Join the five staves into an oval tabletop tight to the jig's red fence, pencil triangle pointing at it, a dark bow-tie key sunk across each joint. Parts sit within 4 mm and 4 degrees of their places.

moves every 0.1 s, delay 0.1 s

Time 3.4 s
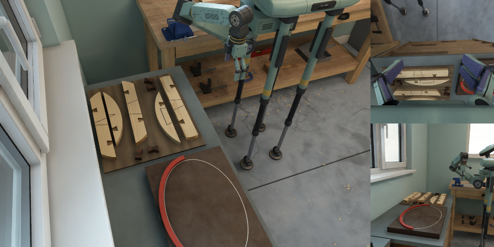C550 R550706500500600500530500404120e498677567

hold
B501501500
B502505500
B504510500
B506516500
B509520500
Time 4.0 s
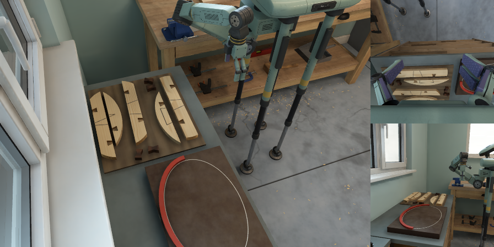C550 R550706498500600500530500404120e498677565

B510525500
B512529500
B513532500
B515535501
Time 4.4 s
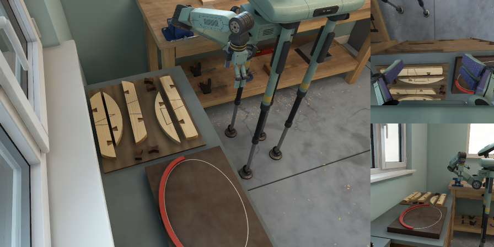C550 R549706487500600500530500404120e497677553

B516538501
B517540500
B518542500
B518543500
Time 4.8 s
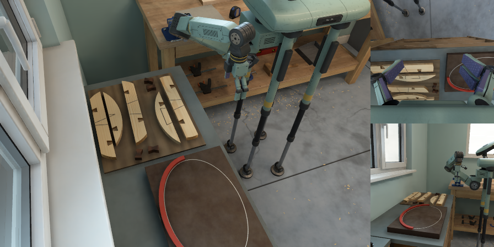C550 R547706469500600500530500405120e495677536

B518542500
B517542500
B517542500
B517541500
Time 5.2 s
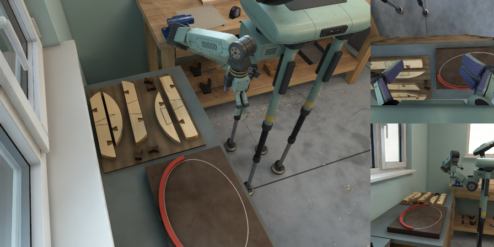C550 R545706449500600500530500405120e493677516

B516537501
B515534501
B514532500
B512529500
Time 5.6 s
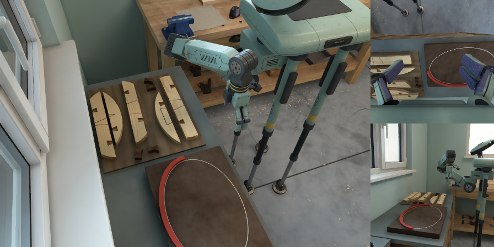C550 R544706431500600500530500405120e492677497

B510525500
B508521500
B506516500
B505510500
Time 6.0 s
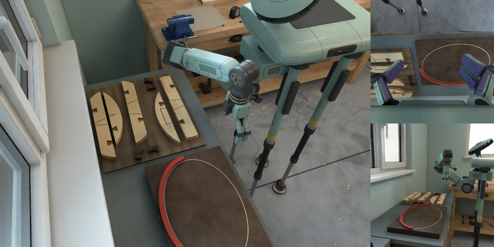C550 R543706419500600500530500405120e491677485

B503505500
hold
hold
hold
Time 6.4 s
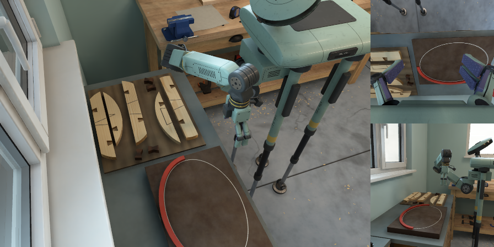C550 R542706416500600500530500405120e490677482

hold
hold
hold
R495501503500505500460
R489503507500512500460
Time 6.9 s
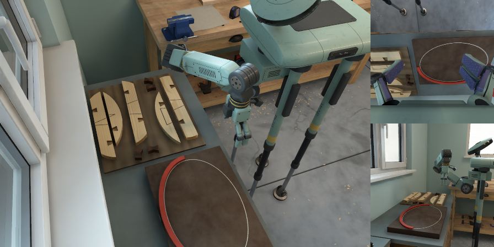C550 R542706416500600500530500405120e490677482

R480506512500521500460
R474508516500528500460
R471508518500532500460
R470508519500532500460
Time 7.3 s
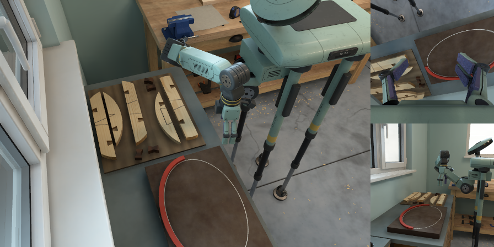C550 R535708420500600500501500400101e489677493

R470508518500532500460
R470508518500531500460e500506532
R471508518500531500460e497512527
R471509518500531500460e501508528
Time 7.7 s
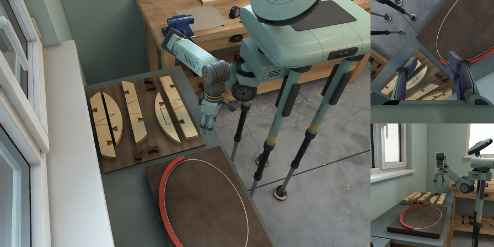C550 R521712429500600500454499411064e489678509

R470509518501532500463
R470508518501532500500
R470508518500532500500
R470508518500532501500
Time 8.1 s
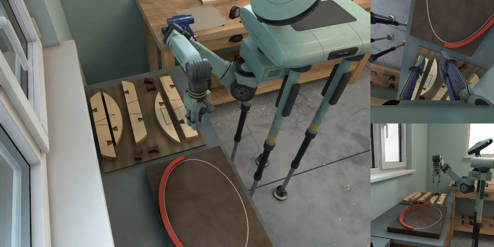C550 R508716436500600500418500442028e491680521

R470508518500531501500e503510521
R471508518500531500500e501513518
R471509518500531500500
R471508518501531501500
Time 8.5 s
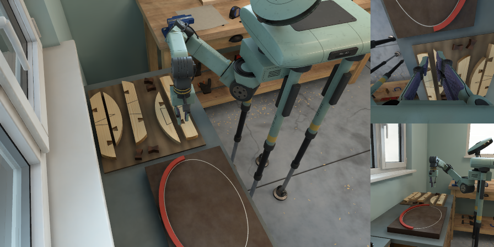C550 R495720444500600500401500487018e494683532

R470508518500532500500
R470508518500531500500e505505514
R469508519500532501500e501512512
R471509518500532500500e503507511
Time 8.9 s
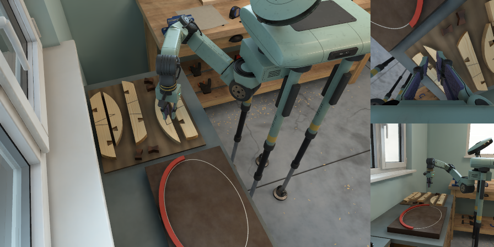C550 R482723452500600500406500534018e498683539

R471509518500532500500e507499510
R471508518501531501500
R470508518501532501500e503504507
R471508517500531500500e497512505
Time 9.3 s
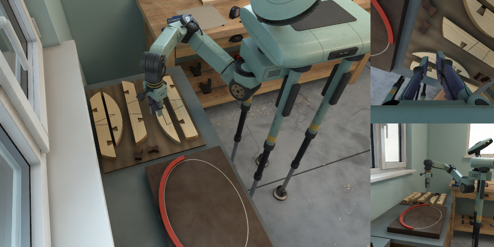C550 R469727460500600500433500574018e500684543

R470509518500531500500e499508505
R470509519500532501500e503500504
R470508518500532501500
R470508518500532500500
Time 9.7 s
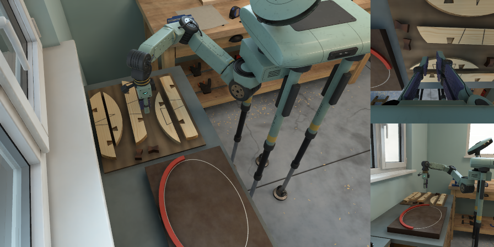C550 R456731468500600500475500597018e500687546

R470508518500531500500
R470508519501532501500e494511500
R471508518501531501500e492515500
R471509517500531500500
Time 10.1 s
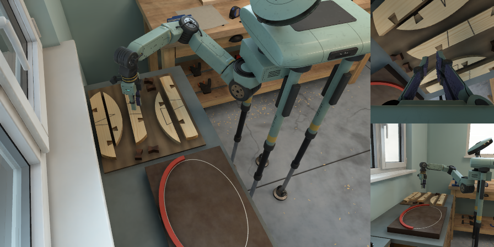C550 R443734476500600500523500597018e499688546

R471509517500531500500
R470508518501532501500
R470508518501532501500
R470509518500531501500
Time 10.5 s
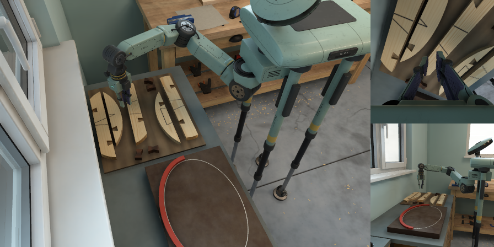C550 R430738484501600500565500576018e497690544

R473513517500529501500
R476517515500526501500
R484518509500517500500
R493517504500508500500
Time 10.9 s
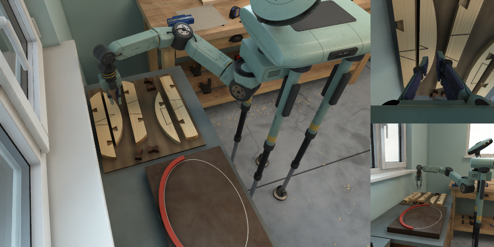C550 R418744491500600500592500540018e494692540

R498510501
hold
R500500500
hold
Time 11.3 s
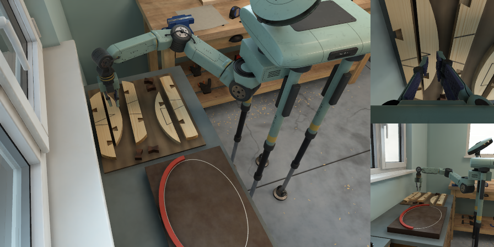C550 R416748493500600500594500533018e493694540

hold
R500507498
R499514496
R498522495
R497527494
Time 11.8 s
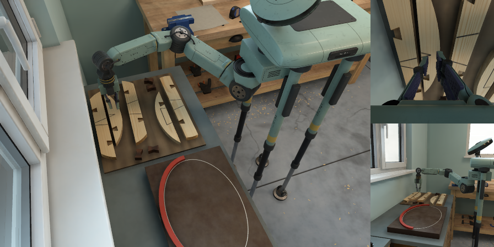C550 R416752491500600500594500533018e492696540

R498524496
R499517498
R500512500
R501510501
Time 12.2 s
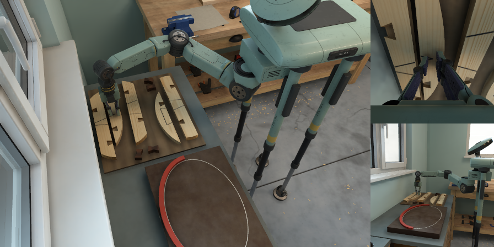C550 R415762490500600500594500533018e491700540

R505506502
R509506504
R508506503
R503505502
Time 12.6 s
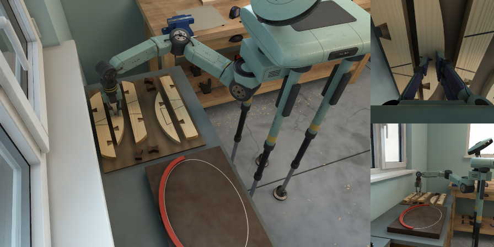C550 R417762491499600500594500534018e492700542

R500501500
R498497500500500499540
R498491500500500500540
R499487500500500500540
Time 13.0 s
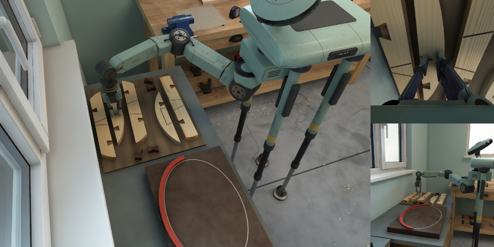C550 R417762491500600500594500533020e492700542

R500489499500500500540
R499493499500500500536
hold
R500499500
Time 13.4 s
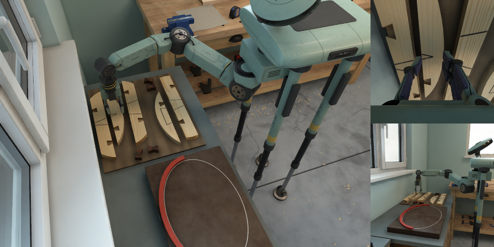C550 R417758491500600500594500533052e492698541

hold
hold
hold
R500507500
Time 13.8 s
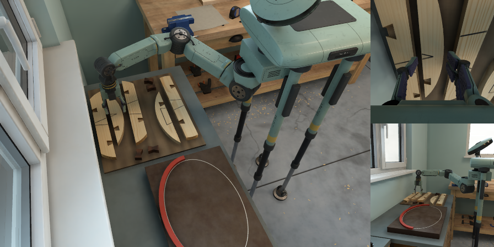C550 R417758491500600500594500533066e492698541

R500513500
R501517500
R501515501
R500509501
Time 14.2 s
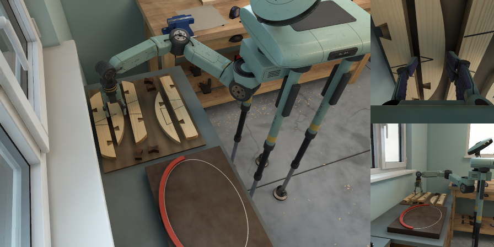C550 R417763491500600500594500533066e492700542

hold
hold
R500500500500500500481
hold
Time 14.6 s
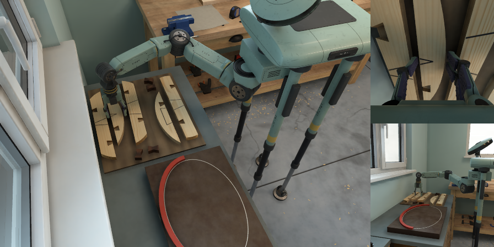C550 R417765491500600500594500533066e492701542

hold
hold
hold
hold
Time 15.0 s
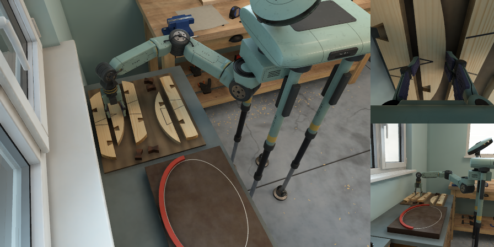C550 R417765491500600500594500533057e492701542

hold
hold
hold
hold
R500492500
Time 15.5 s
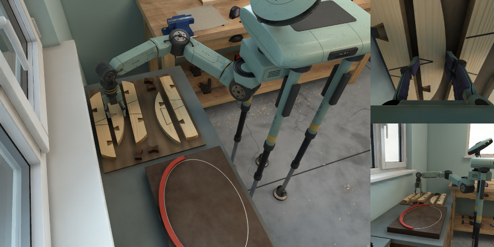C550 R417765491500600500594500533057e492701542

R500483500
R501468499500499500500
R503457495500497500500
R510460482500488500500
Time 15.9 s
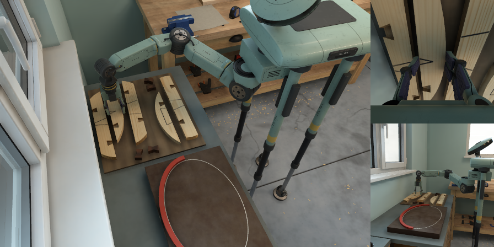C550 R417757491500600500594500534057e492698541

R518471469500478500500
R523485461500473500500
R526494457500470500500e495501492
R526500457500470499500
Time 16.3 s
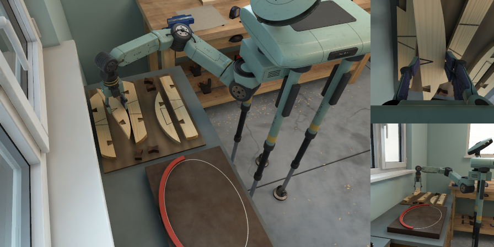C550 R424744479499600500581500559057e493692538

R526501456500469499500
R526500456500469500500
R526500456500469500500
R526500456499470500500
